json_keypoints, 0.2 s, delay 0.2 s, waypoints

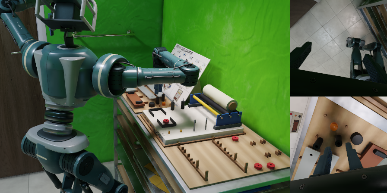R 441 -220 86, 0 0 -100, -100 -1 0, 30. L 356 412 328, 0 0 -100, 0 -100 0, 110. Base. Camera -857 -905 640, 80 47 -37, 52 -86 3
{"right": {"points": [441.5, -220.1, 205.7, 466.6, -219.7, 85.7, 416.2, -220.0, 85.7]}, "left": {"points": [356.4, 411.8, 447.9, 356.5, 346.8, 327.9, 356.5, 476.8, 327.9]}, "base": [0.0, 0.0, 0.000]}

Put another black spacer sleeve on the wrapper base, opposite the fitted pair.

{"right": {"points": [441.5, -220.2, 185.7, 466.6, -219.6, 65.7, 416.2, -220.1, 65.7]}, "left": {"points": [356.3, 412.0, 447.7, 356.4, 347.0, 327.7, 356.4, 477.0, 327.7]}, "base": [-0.7, -0.9, 0.000]}
